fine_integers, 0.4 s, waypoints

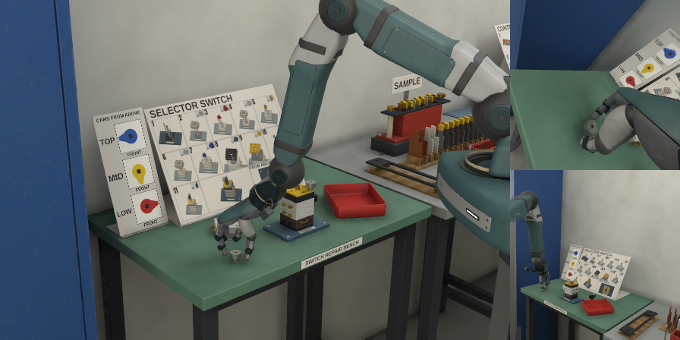R 499 -289 20, -1 0 -100, 82 -57 0, 23, tips 15 21 124, 15 73 126, 6 43 71. Base. Camera 698 1120 757, -16 -92 -36, -99 17 0
49886,-28922,2013,-27814,-14556,79,2264,1489,2065,12436,1503,7340,12566,613,4317,7109,0,0,0

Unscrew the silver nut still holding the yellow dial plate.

49888,-28930,3107,-27826,-14545,99,2371,1488,1937,12437,1503,7336,12563,617,4318,7443,-11,0,-3
